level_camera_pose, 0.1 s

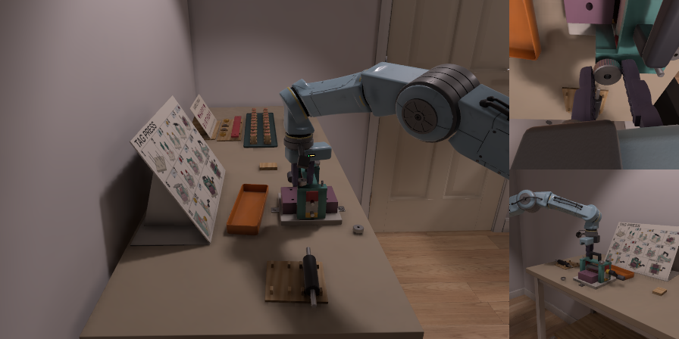R 94 405 837, -1 100 -1, 97 1 23, 26. Base. Camera 529, -1 41 91, 100 3 0
R523601459499600499597501523026 B500500500

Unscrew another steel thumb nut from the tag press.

R524601459499600499591501542000
